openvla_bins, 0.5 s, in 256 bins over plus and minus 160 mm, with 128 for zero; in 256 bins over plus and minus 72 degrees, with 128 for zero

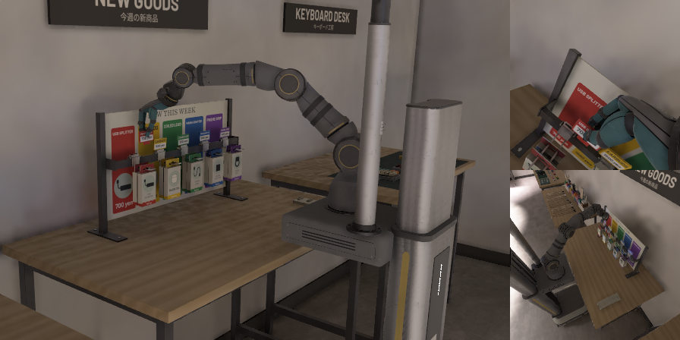R -331 -112 1827, -18 98 7, -82 -19 55, 0, tips 12 32 105, 18 45 106, 3 44 106. Base. Camera 622, 3 -97 -22

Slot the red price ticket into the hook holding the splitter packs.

111 144 126 128 127 129 0 128 128 128 128 128 128 128 128 128 128 128 128
